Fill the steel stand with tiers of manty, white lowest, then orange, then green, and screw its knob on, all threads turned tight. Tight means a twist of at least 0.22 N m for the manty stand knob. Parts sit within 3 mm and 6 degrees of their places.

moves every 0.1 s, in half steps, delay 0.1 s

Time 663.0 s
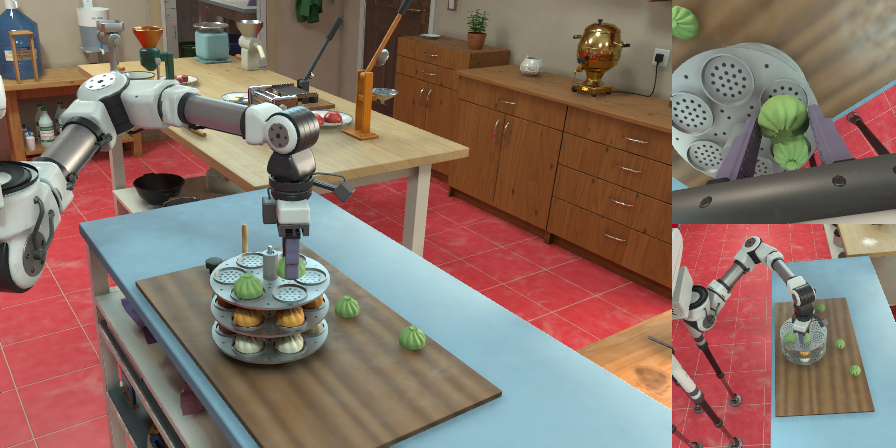C523 R488627502500600500516500401047e407571542

R501538498500500500513
R501520498
R500506500
hold
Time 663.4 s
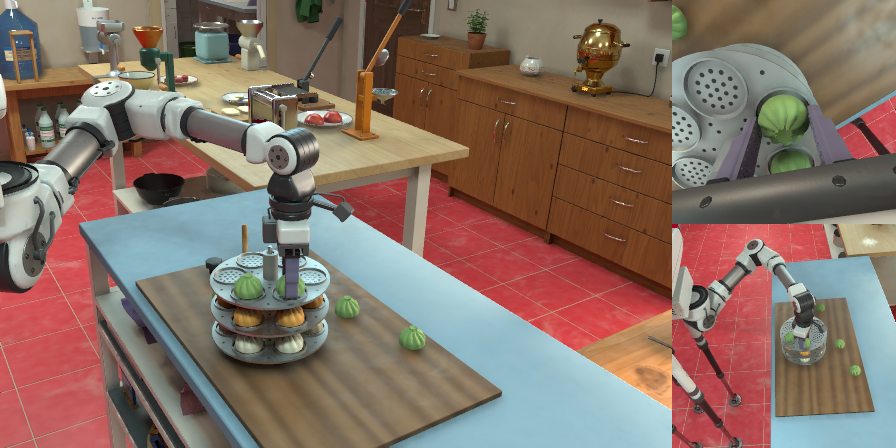C523 R488634502500600500516500401050e408574543

hold
hold
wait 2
R510466495
R527440491
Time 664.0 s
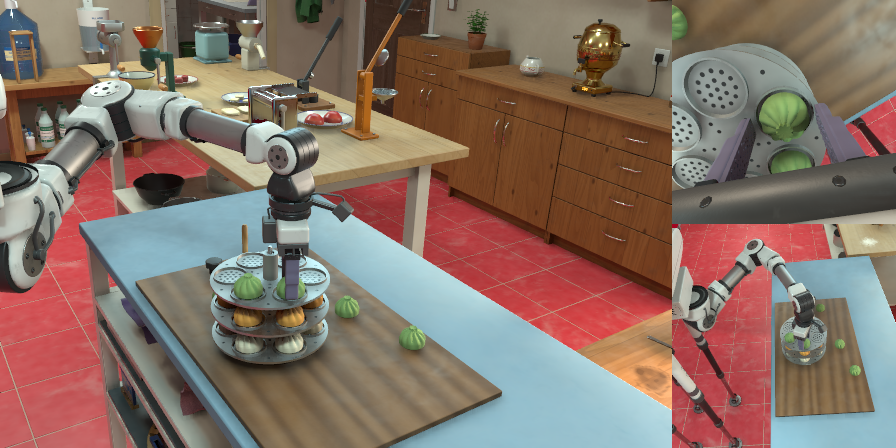C523 R488633502500600500516500401060e408574543

R563452502
R595490518500502500500
R612532529500506500500
R611560531500508500500
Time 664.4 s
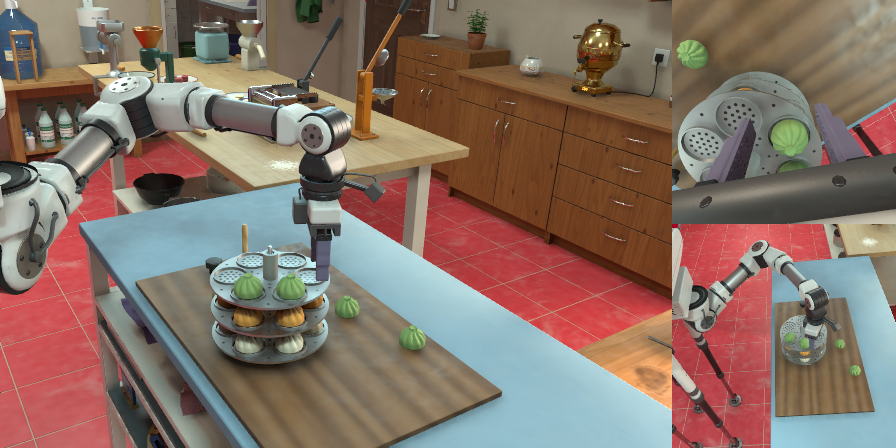C523 R503626504500600500515500401060e418571539

R608576532501510498500
R607580533501510498500
R605582532501510498500
R602578530501510498500
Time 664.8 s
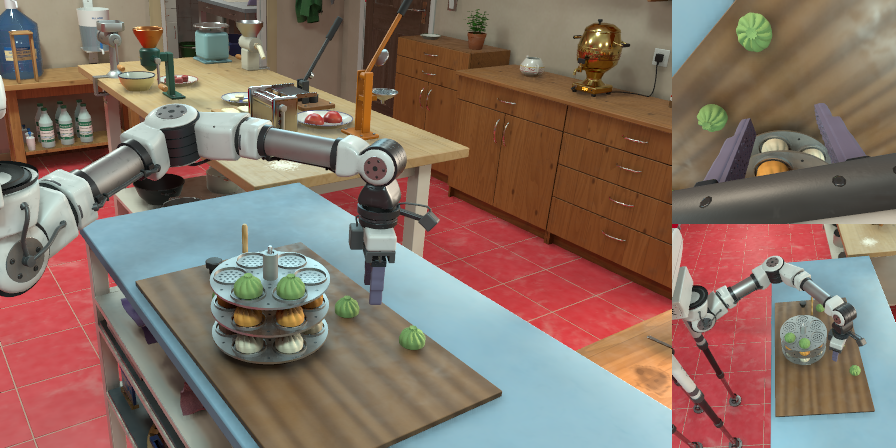C523 R526641511500600500508500400060e437581534

R585566526501508498500
R564550519501506498500
R535530513
hold
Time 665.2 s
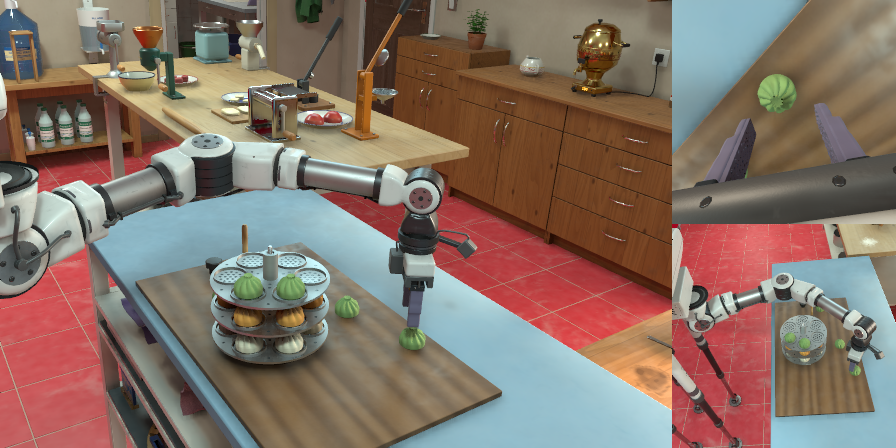C523 R542653516500600499503499400060e452591525

hold
hold
hold
R504530505
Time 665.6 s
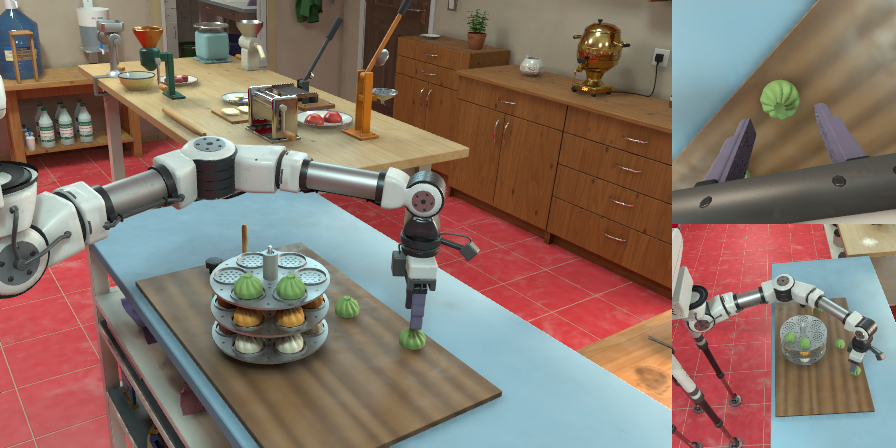C523 R542653516500600500503500400060e453592524

R505556508
R502564504
R502548501
R500526500
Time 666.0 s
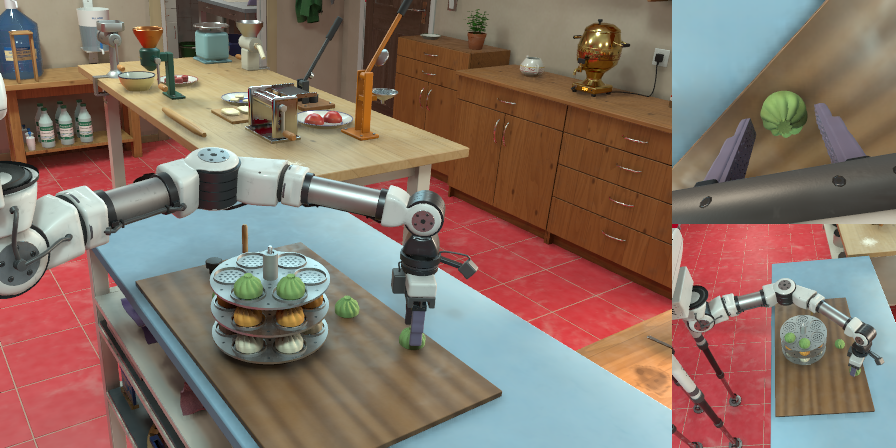C523 R543664517500600500503500400060e453596524

hold
hold
R500500500502500501484
hold
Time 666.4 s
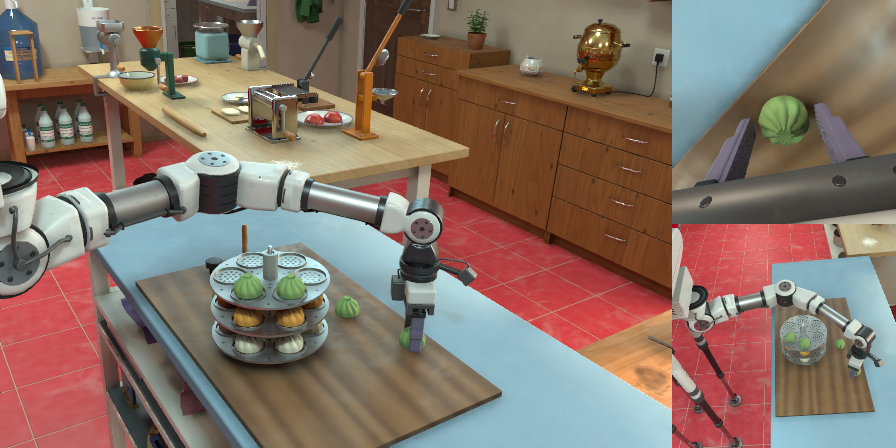C523 R543666517500600500503500400060e454598524

R500500500500500500500
hold
hold
hold
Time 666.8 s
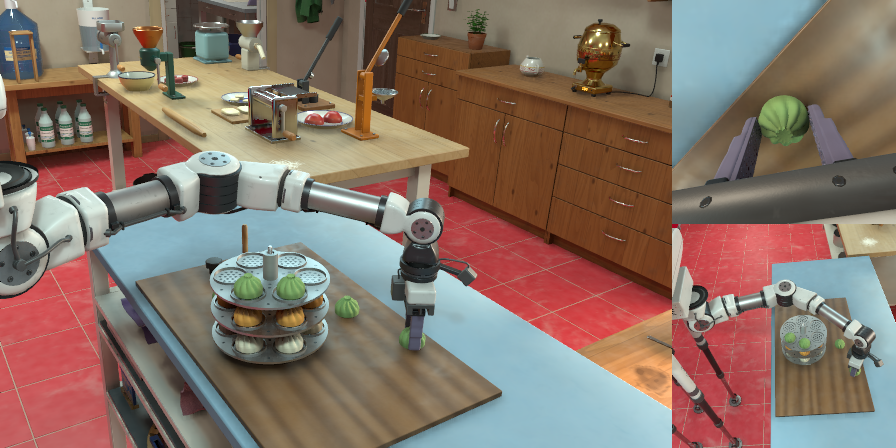C523 R543666517500600500503500400047e454598524

R500502500
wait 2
R500468500
R496434500
R477404502
R451396502
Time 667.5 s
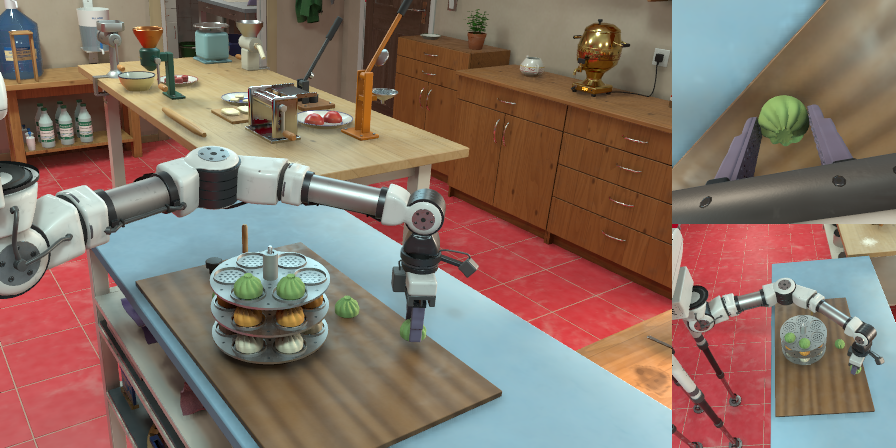C523 R543659517500600500503500400047e453595524

R426402505
R406416502
R396426502
R394430503e401464543
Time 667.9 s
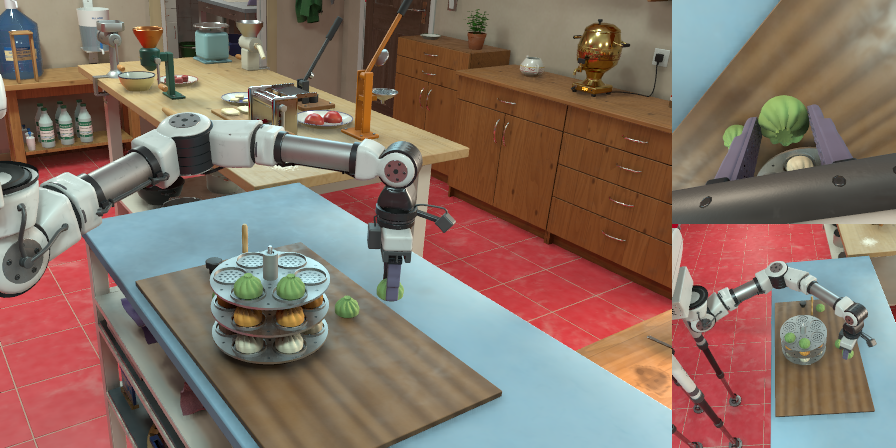C523 R528640517500600501503501400047e440582533

R391436503e398466537
R391446503
R405462503
R425478502
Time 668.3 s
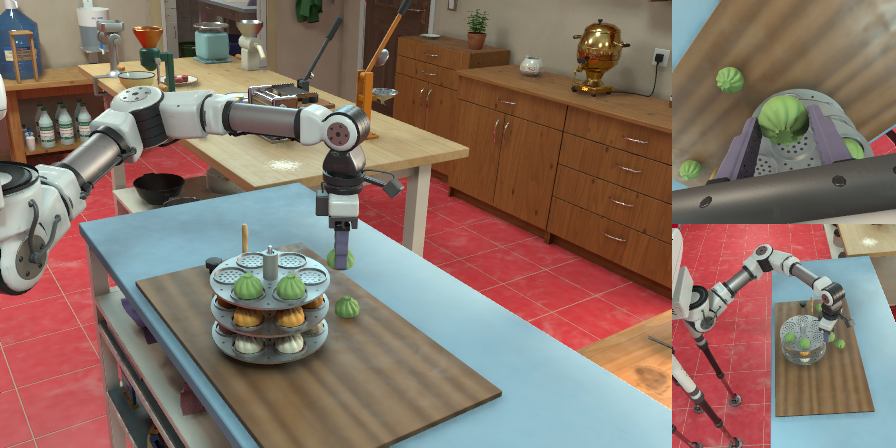C523 R506626517501600501503501400047e419574540

R460492500
R486498500
hold
hold
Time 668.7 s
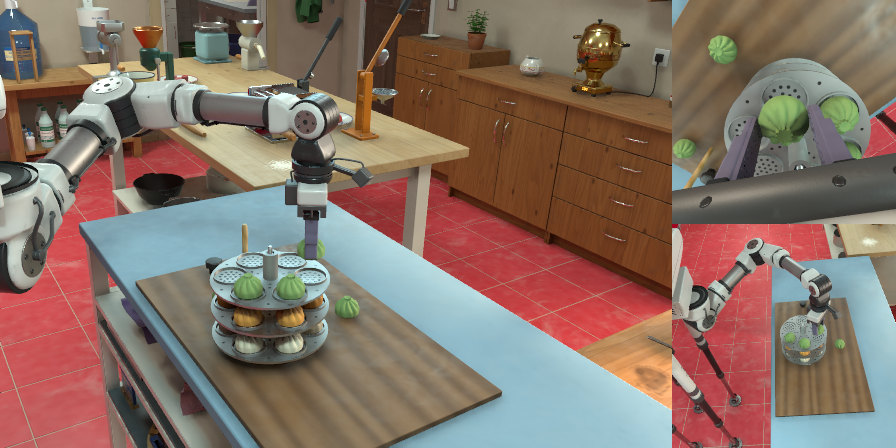C523 R496624518500600501503501400047e410572542

R501526498498500499500
R501548498
R498552499
R500538500500500500513
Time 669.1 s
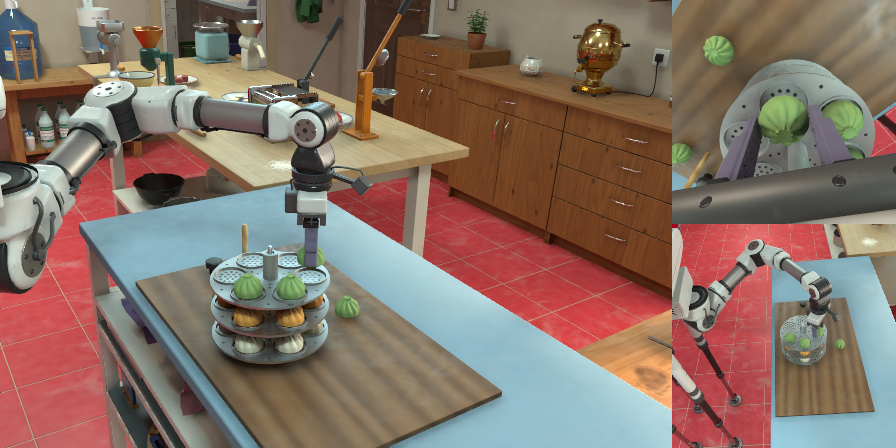C523 R496629517500600500503500400047e409575543

R500520500
R500506500
hold
hold
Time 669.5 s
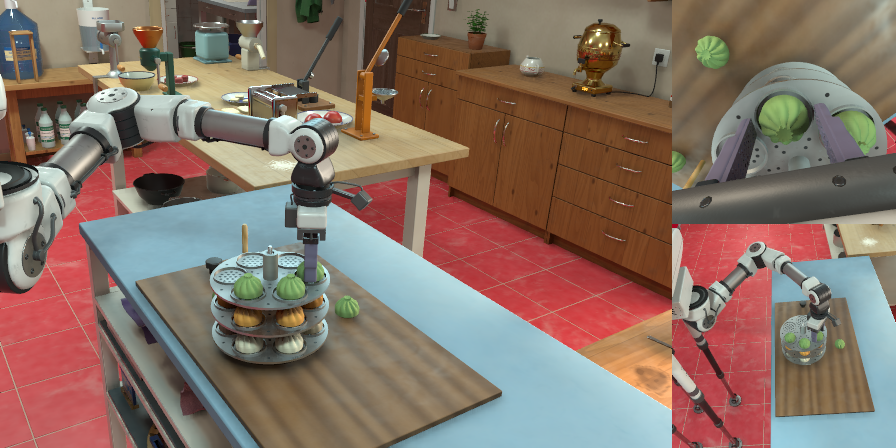C523 R496634518500600500503500400060e410577543

hold
R517472504
R536450511
R551452540
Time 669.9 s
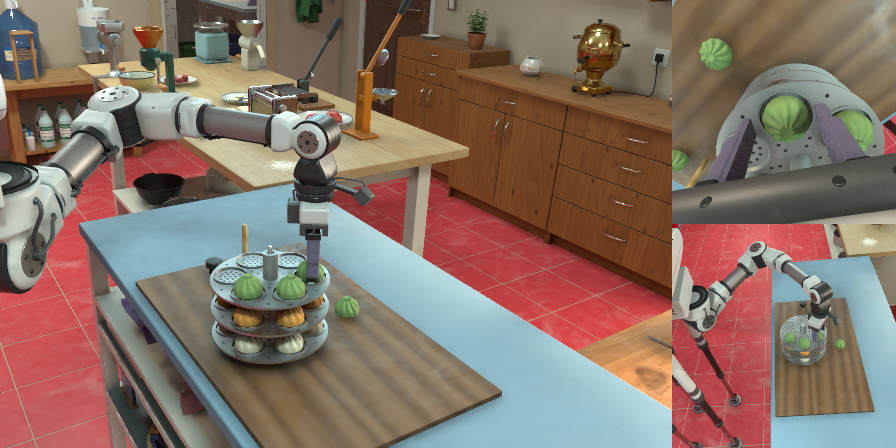C523 R498630518500600500503500400060e410576543

R556478565
R549528575
R538576567
R528606556
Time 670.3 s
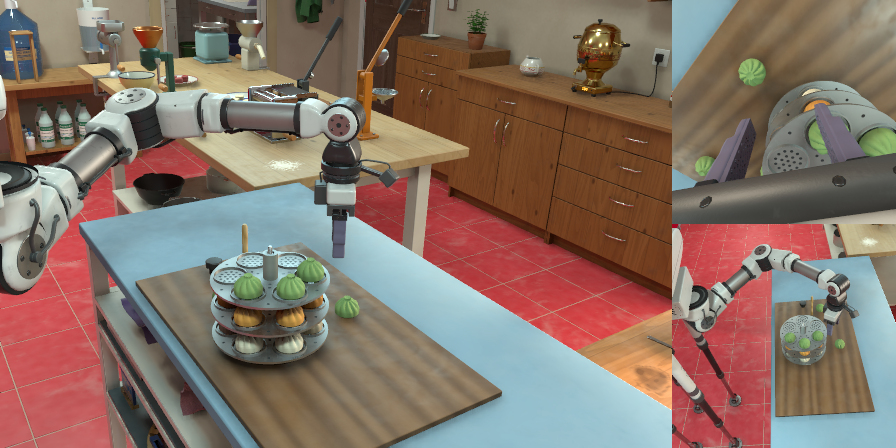C523 R508630531500600499503499400060e418576541

R523610546
R518594535
R512570526
R506538513
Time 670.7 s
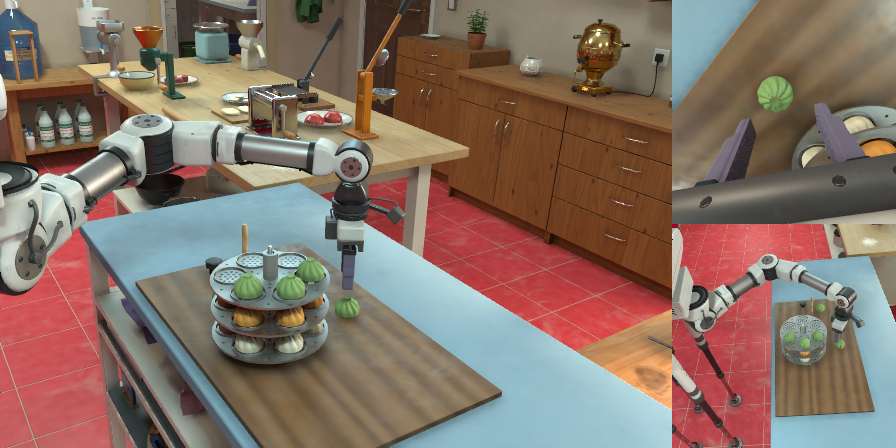C523 R513650540500600499503499400060e423588542

hold
hold
hold
R500530504
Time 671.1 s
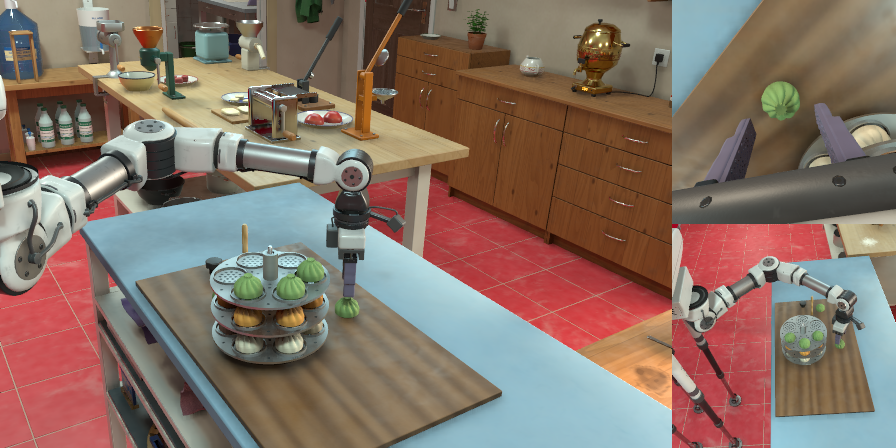C523 R513653541500600500503500400060e423590542

R500558507
R500564504
R502548501500500500484
R500526500
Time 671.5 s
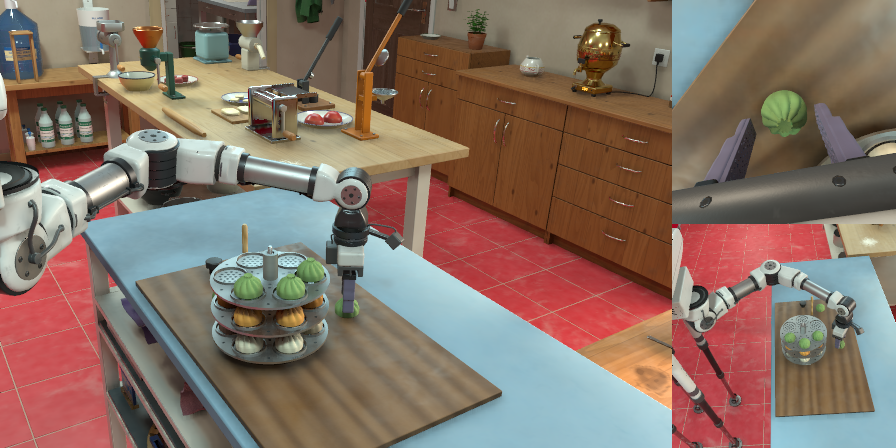C523 R513664542500600500503500400060e424595542

R500510500
hold
hold
hold
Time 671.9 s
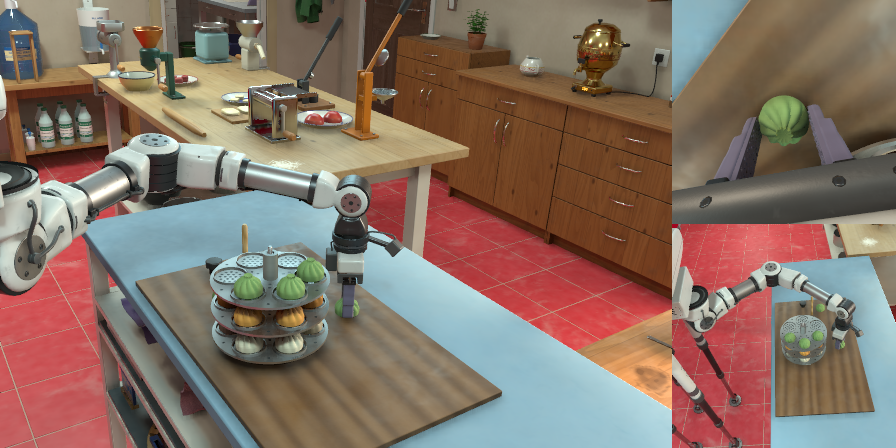C523 R513666542500600500503500400047e424597542

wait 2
R500464500
R498424499
R494388498
R485374497
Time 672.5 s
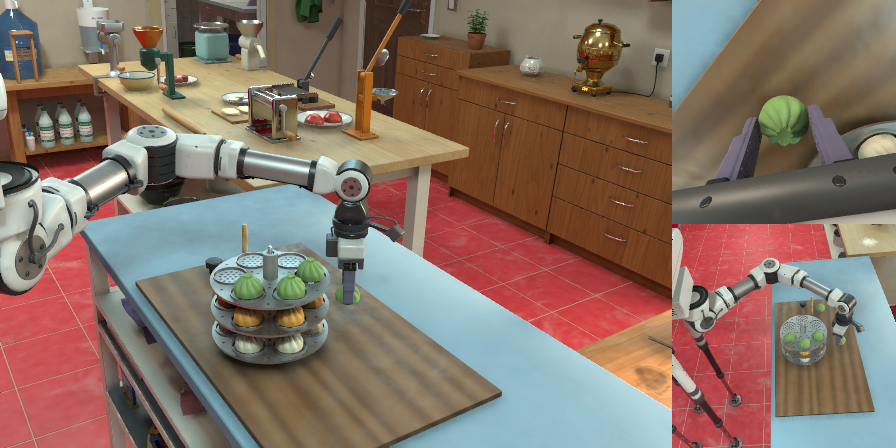C523 R513656542500600500503500400047e423593542

R470370490
R450380482
R420406472
R400436464500498500500e407466511
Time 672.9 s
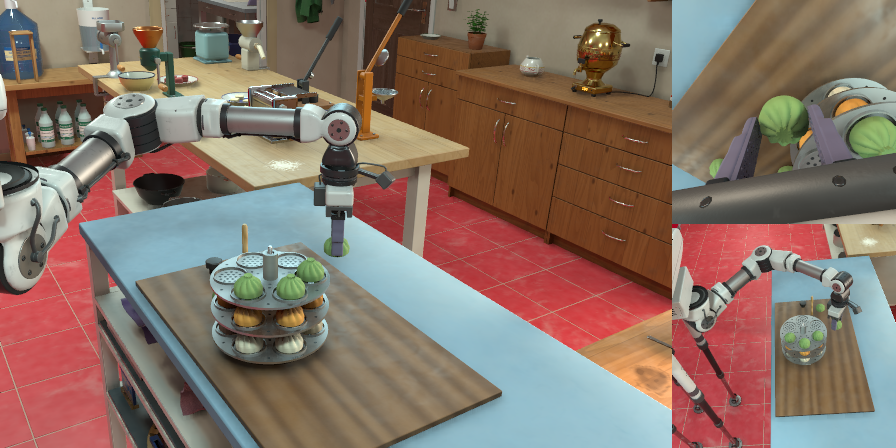C523 R505630539501600500503500400047e417579542

R404468464
R425488473
R458498485
hold
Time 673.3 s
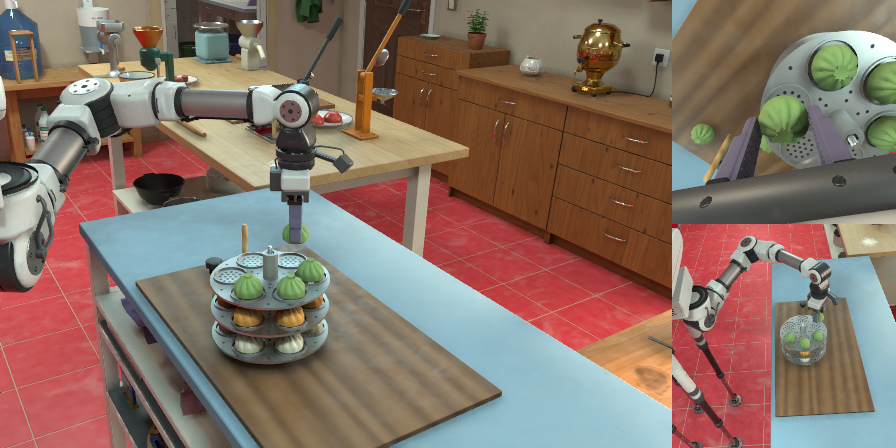C523 R487623532501600500503500400047e399574544

hold
R500502500
R500506500
R498526499
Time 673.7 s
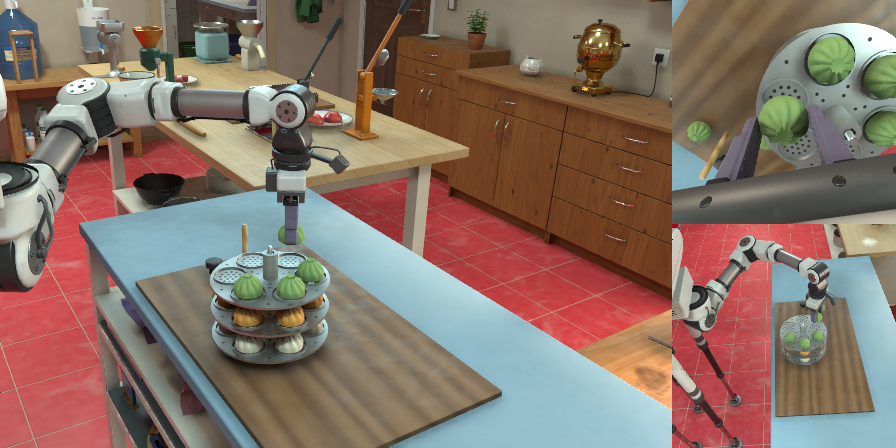C523 R486624532500600500503500400047e397574544

R499546497
R501550498
R500542500500500500513
R500524500
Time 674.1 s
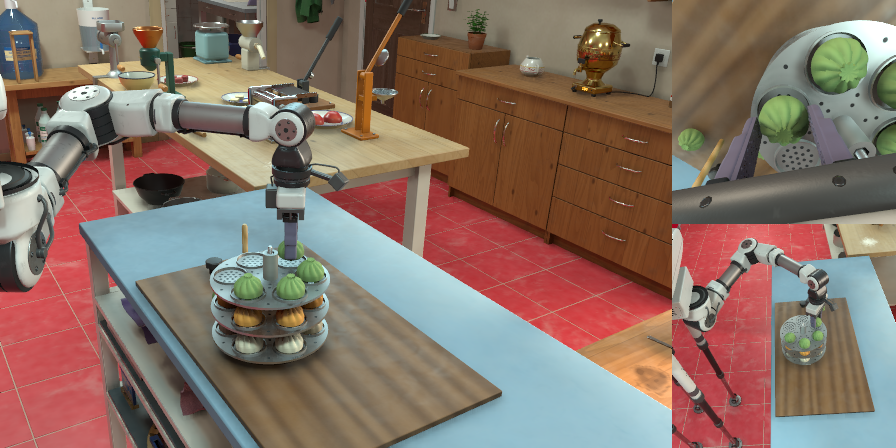C523 R486632532500600500503500400047e397577545

hold
hold
hold
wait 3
R497470508500506500500
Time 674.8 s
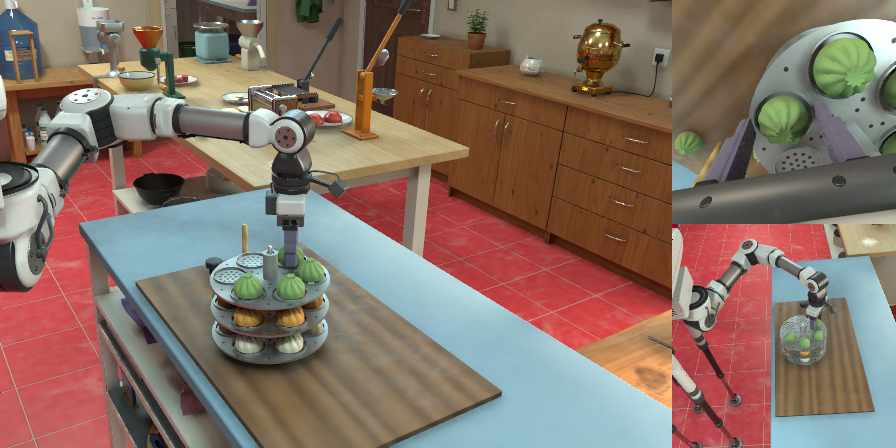C523 R486634532500600500503500400060e397578545

R493444519500512500500
R479442551500532500500
R469458582500550500500
R464480600500562500500
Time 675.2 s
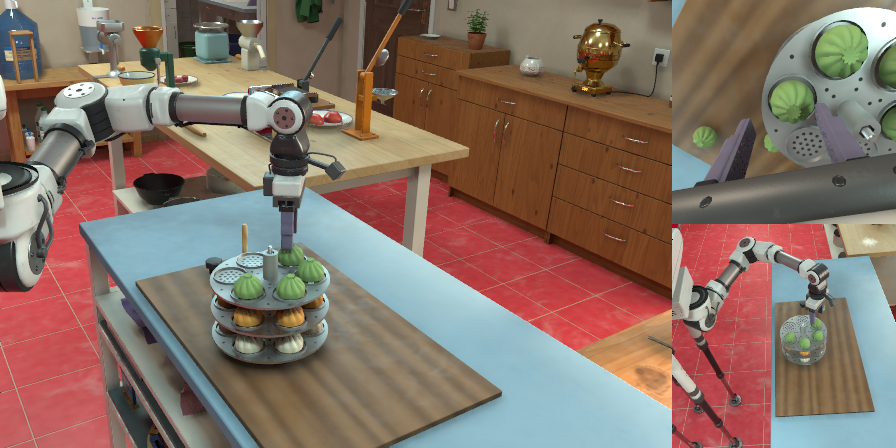C523 R484626537500600500492500400060e395576545

R462494604500566500500
R462502604500566500500
R462502604501566498500
R462508604501566498500
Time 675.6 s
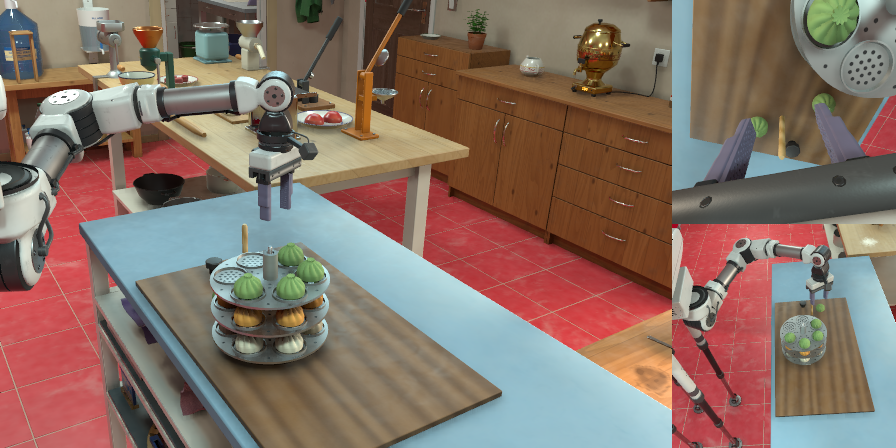C523 R476623558500600499448499414060e388580546

R461518601502566501500
R466546590502558501500
R472578573503548499500
R482602546501530498500
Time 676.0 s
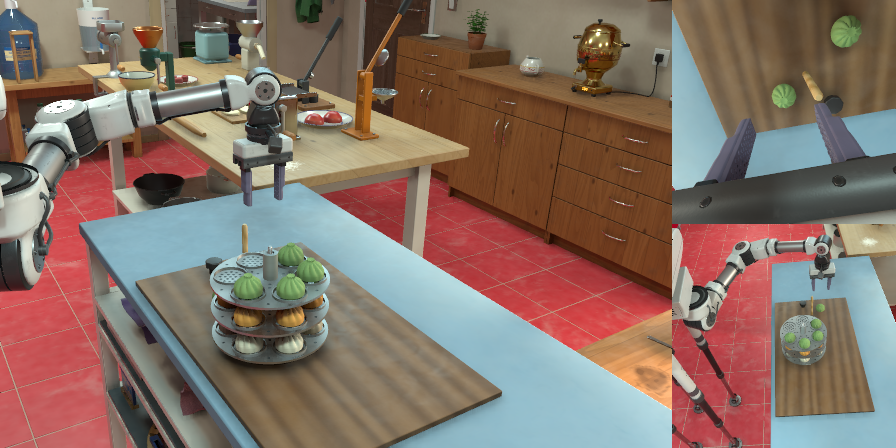C523 R468627579500600500416500446060e385585547

R491610521500516500500
R500594504
R501570498
R500538500
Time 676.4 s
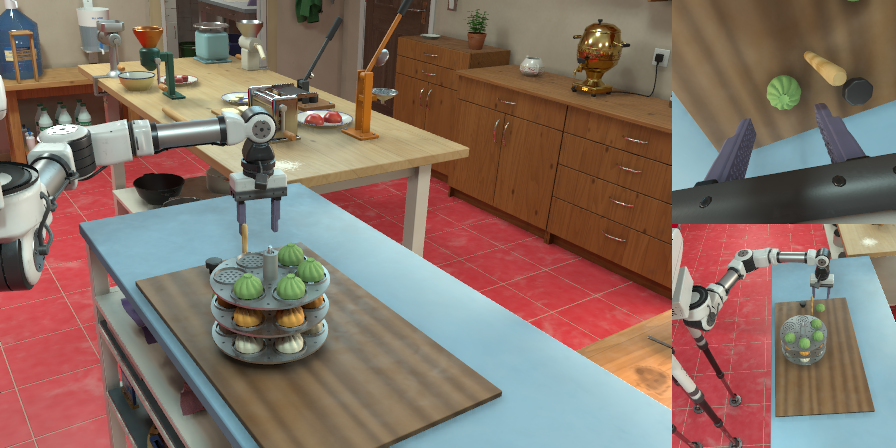C523 R465648585500600499409500459060e384596548

hold
hold
hold
R499528497
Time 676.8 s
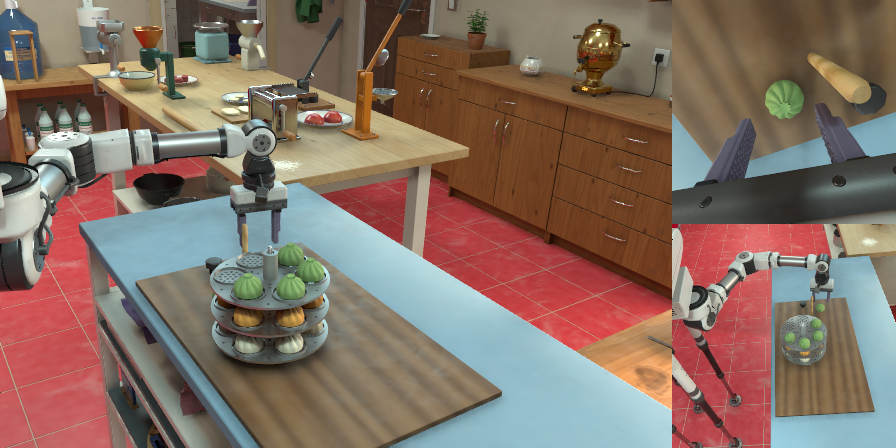C523 R465653585500600500409500459060e383599548

R500556496
R499562497
R501548498500500500484
R500528500
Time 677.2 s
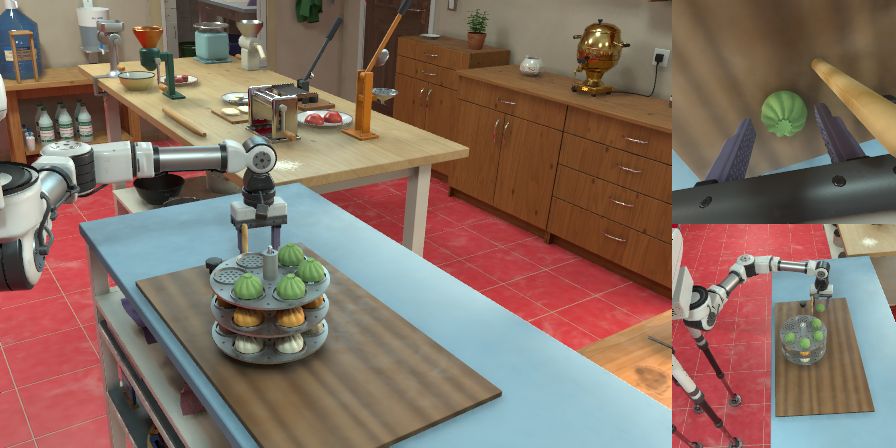C523 R465663585500600500409500459060e383603548

hold
hold
hold
hold
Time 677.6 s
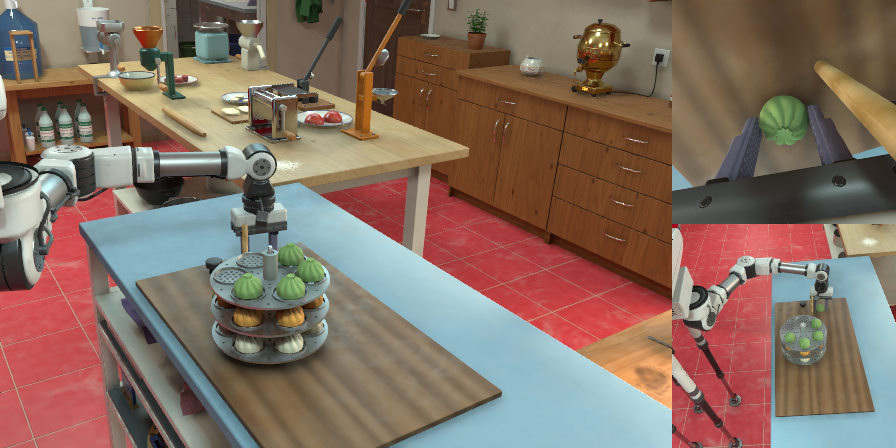C523 R465666585500600500409500459047e383604548

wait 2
R500466500
R500428500
R505392496
R512378489e508448498
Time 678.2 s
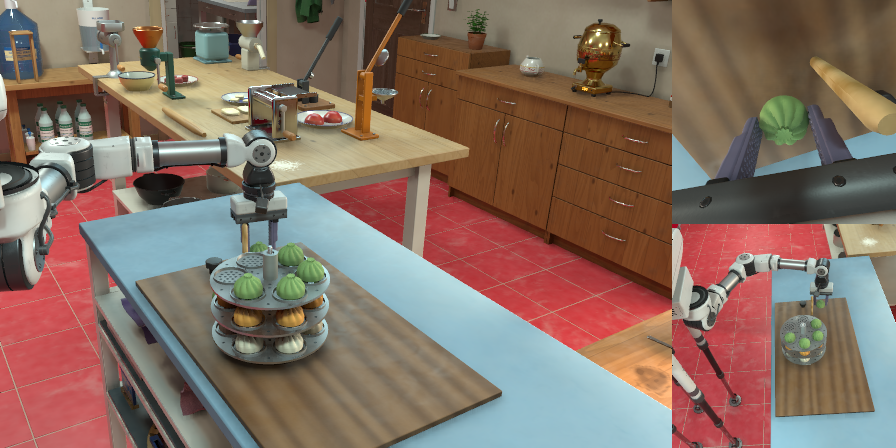C523 R465656585500600500409500459047e383601548

R527378472e523446498
R538390453500498500500
R535410423500496500500
R524430399500494500500
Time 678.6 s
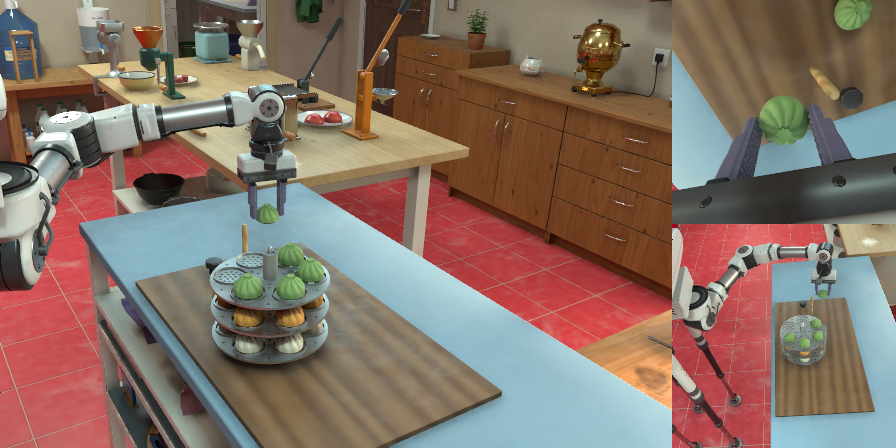C523 R471631577500600500409500458047e387589547

R506458380500492500500
R491478373500490500500
R482492369500490500500
R480498373497488501500
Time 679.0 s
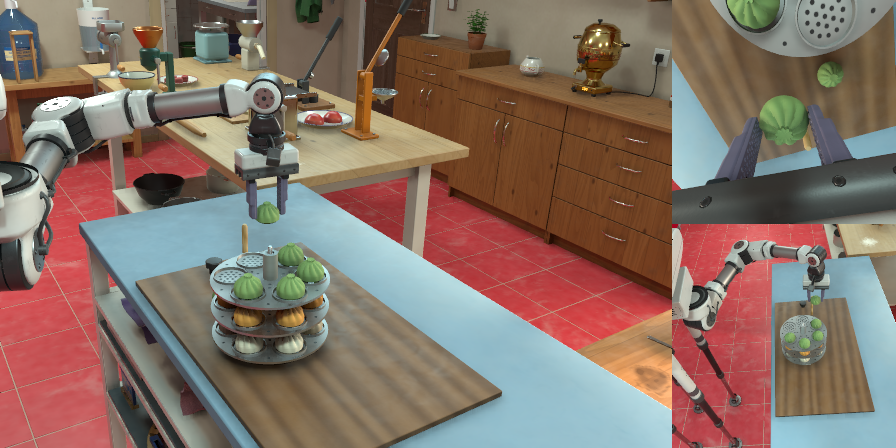C523 R472623552500600501412501453047e385583546

R481502393497490501500
R486502422497492501500
R492502457
hold
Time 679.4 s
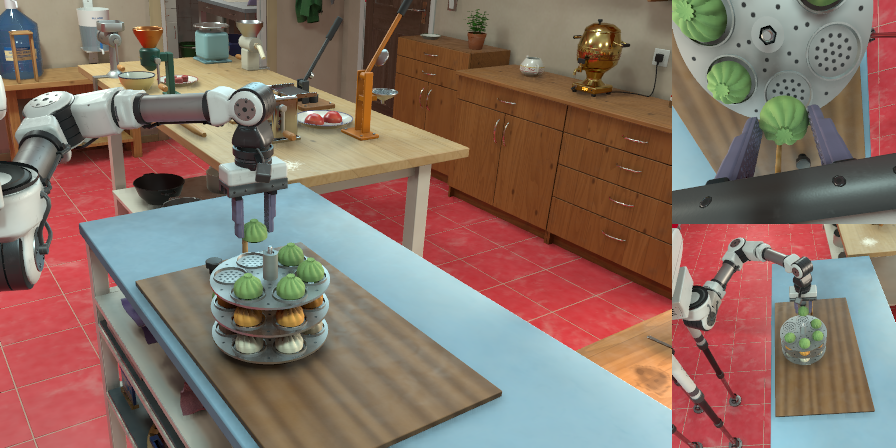C523 R469624532500600501415500447047e381580545

hold
R500500500
R500504500
R498524499
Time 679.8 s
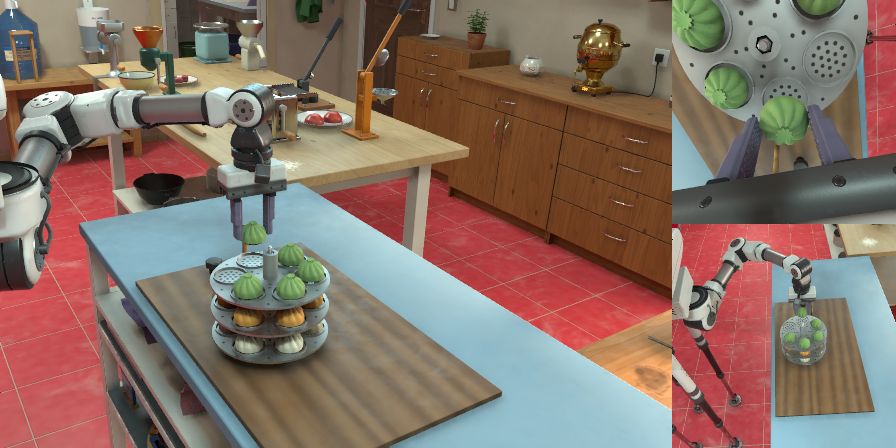C523 R469624531500600500415500447047e381580545

R498548499
R498552499
R501540498500500500513
R500520500
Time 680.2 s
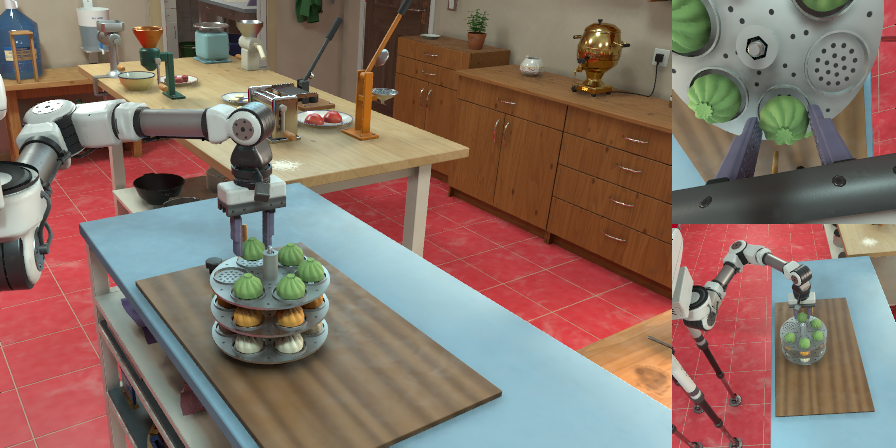C523 R469633531500600500415500447047e381584546

hold
R500500500
hold
hold
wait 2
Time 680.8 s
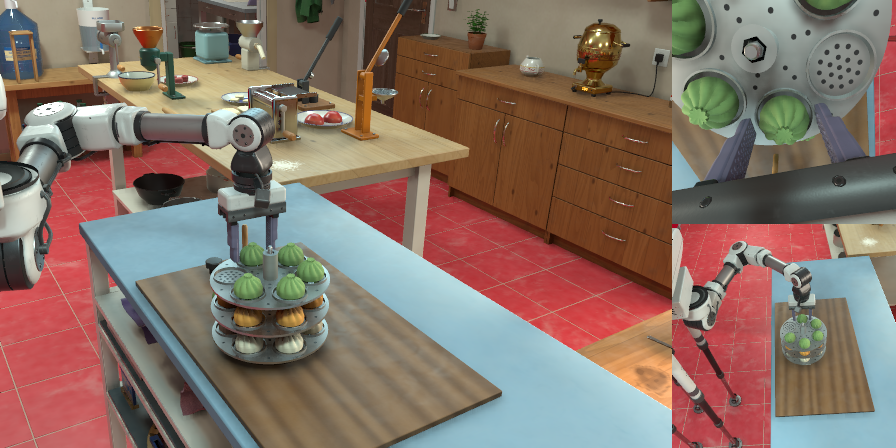C523 R469634531500600500415500447060e381585546

R495472508501502498500
R484448521501508498500
R465452539500524500500
R451478554500542500500
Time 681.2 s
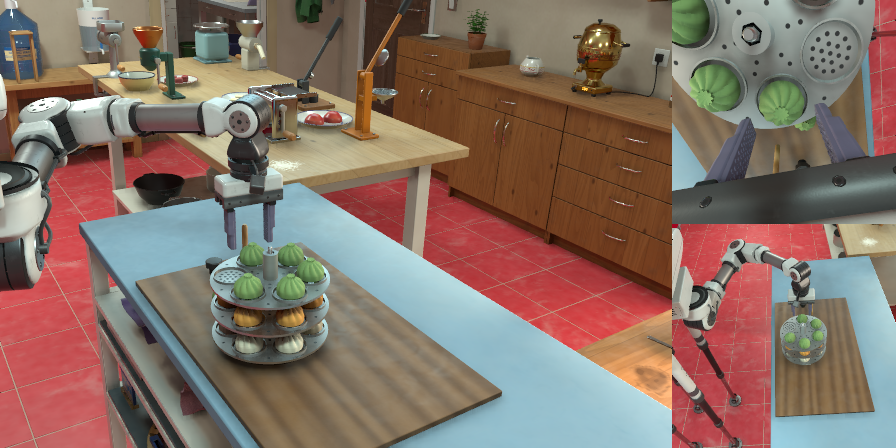C523 R466627533500600501413501451060e379583546

R450530556500548500500
R455578547500544500500
R465604537500536500500
R472604529500530500500
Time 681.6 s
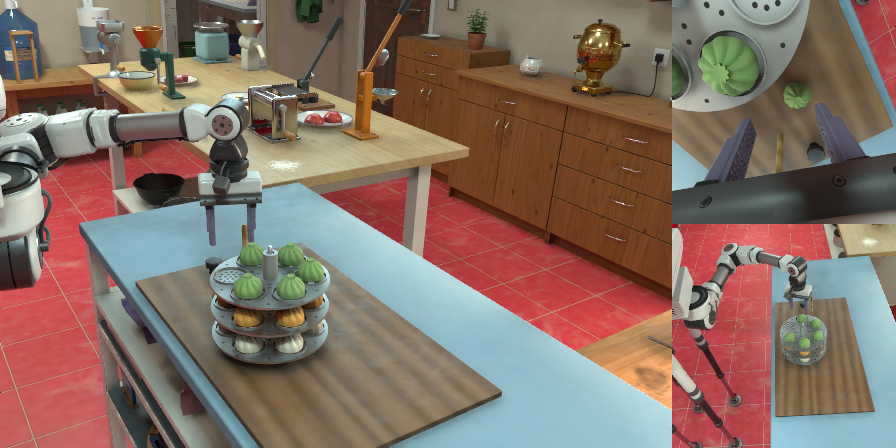C523 R456636544500600500402500481060e368590545

R478586524502524501500
R485564516502516501500
R493534507500508500500
hold
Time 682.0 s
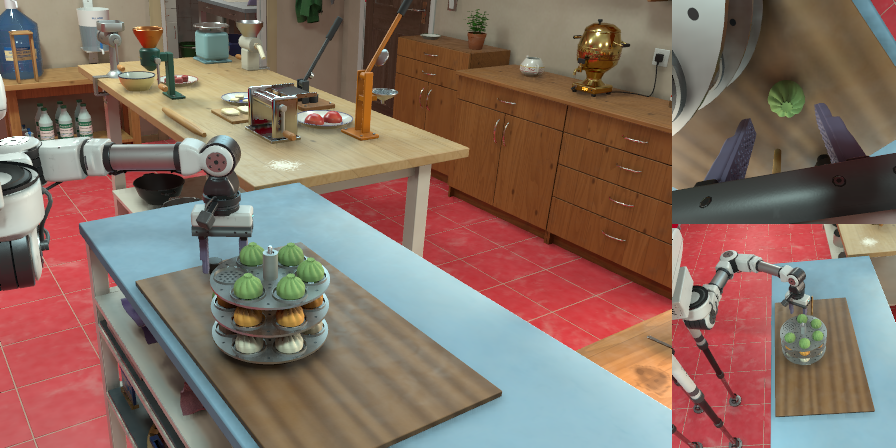C523 R452653549500600500400500497060e363600544

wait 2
R500500500
R500504500
R497530501
R497554501
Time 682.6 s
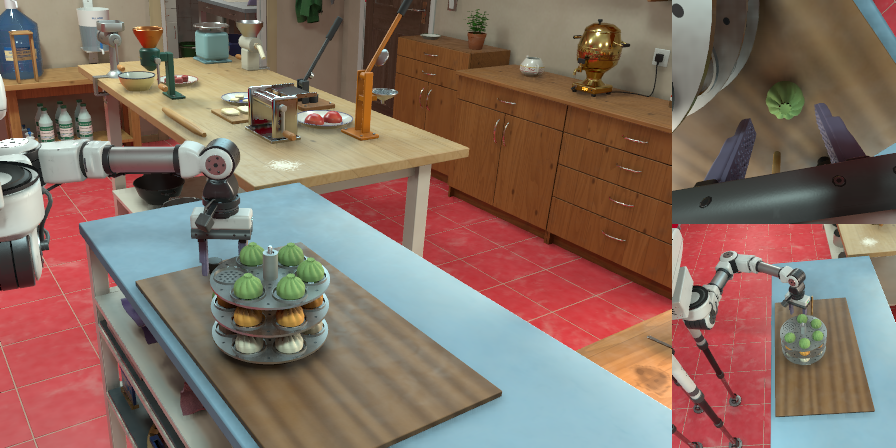C523 R452654549500600500400500497060e362601543

R500558500e497536498
R500548500501500498484
R500528500
R500510500
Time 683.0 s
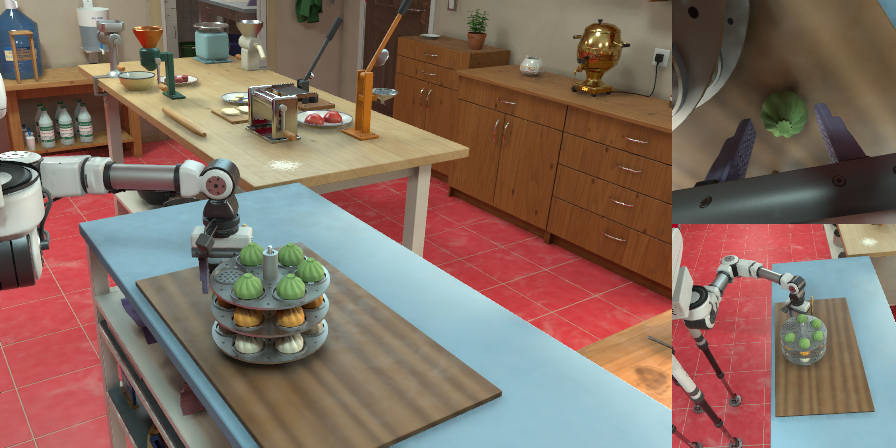C523 R451665549500600500400500497060e362607543

hold
hold
R500500500
hold
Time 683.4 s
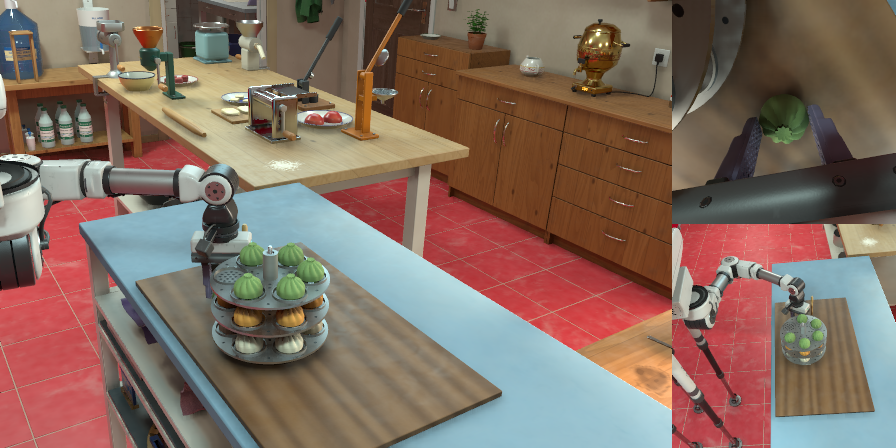C523 R451666549501600500400501497047e362608543

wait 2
R498468503
R494434506
R491402503500498500500
R487388494499494502500
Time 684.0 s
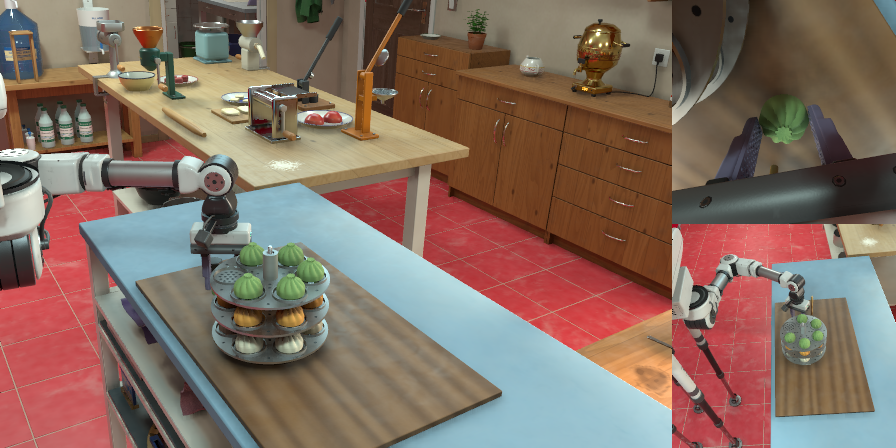C523 R451659550501600500400501497047e361604543

R486388470499486502500
R487398442500476500500
R495414419500468500500
R511430405499462502500
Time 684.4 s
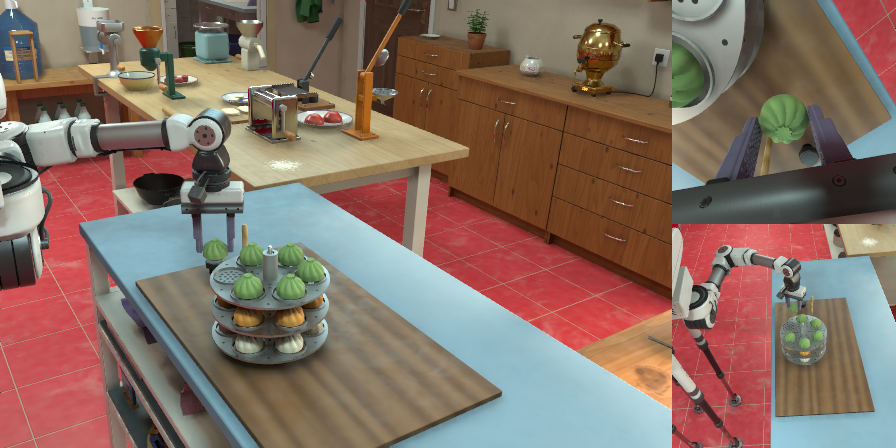C523 R449637543500600501401501487047e359592542

R534450398497458501500
R551466402497456501500
R554482420497462501500
R547492442500474500500
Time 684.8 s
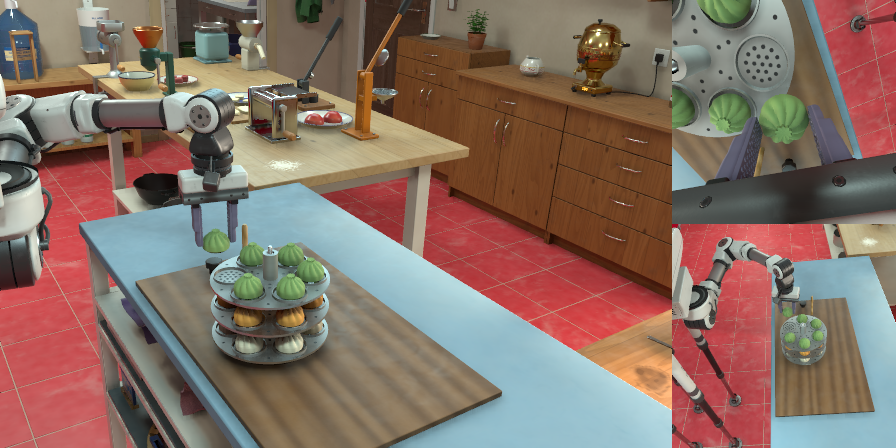C523 R455625523500600500409500459047e368580543

R528500471500486500500
R511500490
hold
hold
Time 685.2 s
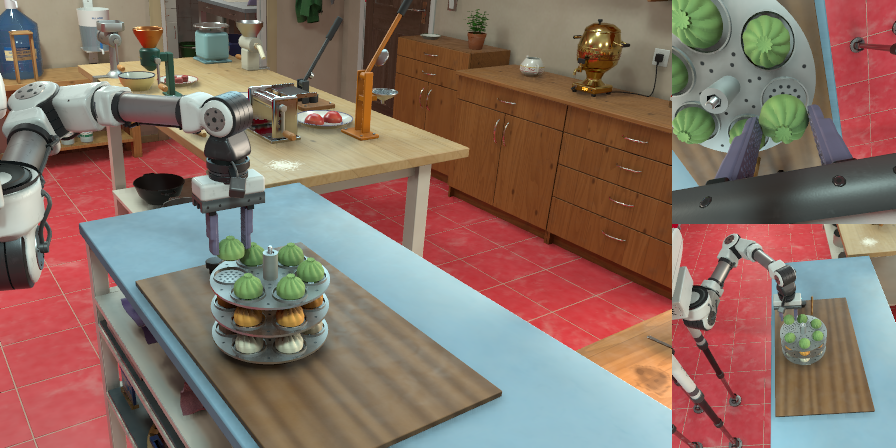C523 R461624515500600501415500447047e377576544

R499526502
R498548503
R497552501498500499500
R498538499498500499513
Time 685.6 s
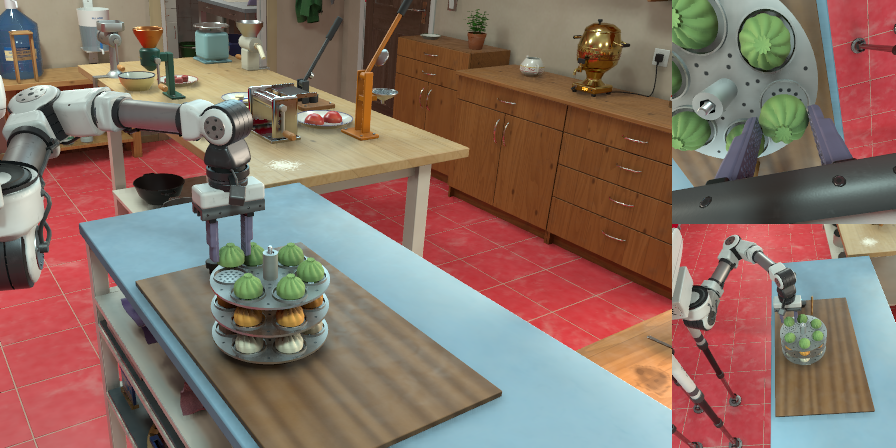C523 R461629516500600500415500447047e376578544

R500522500
hold
R500500500
hold
